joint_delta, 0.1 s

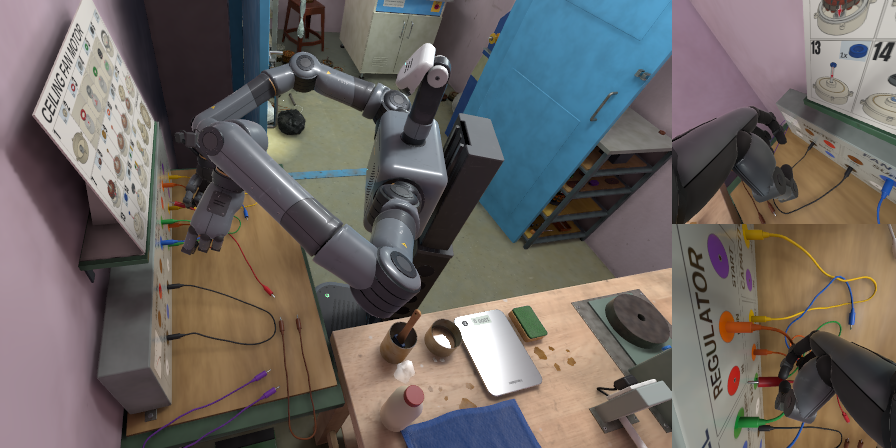R joints 98 32 -100 69 -57 49 -28, 616 137 149, 27 84 -46, -13 -44 -89, 0, tips 16 35 108, 24 50 109, 6 44 67, -13 41 60. L joints 98 104 -72 108 -97 107 -69, 475 372 344, 22 -15 -96, -7 -99 14, 18, tips 17 -22 108, 26 -70 109, 6 -44 75, -13 -40 67. Torso joints 646. Base. Camera 258 825 951, -5 -67 -74, -98 -9 16

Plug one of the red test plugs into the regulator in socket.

R497462500435520532503500t502505498i500496498m500500499r500500500 L501500501501501501501501t500500500i500500500m500500500r500500500 B500500500
